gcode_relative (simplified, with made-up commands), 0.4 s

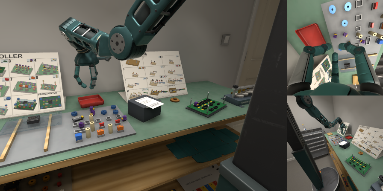R 559 194 143, 0 0 -100, -72 69 0, 24, tips 0 -20 152, 17 10 153, -17 10 152. Base. Camera -167 290 365, 83 -43 -36, -45 -89 3

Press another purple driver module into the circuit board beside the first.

G91 G1 X-0.6 Y-0.4 Z-39.7 A0.0 B0.0 C0.0 S23.8
